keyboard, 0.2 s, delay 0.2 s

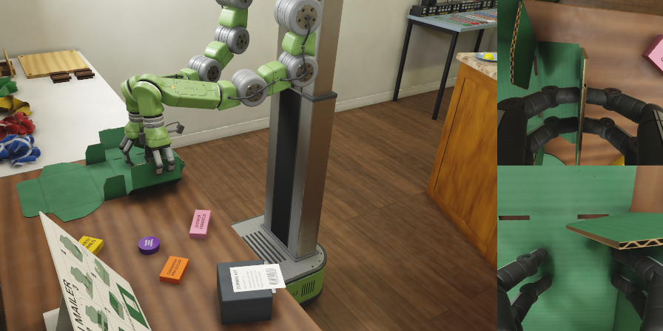R -348 784 1392, 0 100 0, 86 0 51, 70, tips 19 -43 145, 18 43 145, -18 45 145, -18 -43 145. L -241 715 1182, 10 98 -16, 52 -19 -83, 0, tips 18 8 130, 18 -7 130, -18 -8 131, -18 7 130. Base. Camera 800, 2 50 87, 100 -3 0

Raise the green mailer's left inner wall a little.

R> z4 L> w1
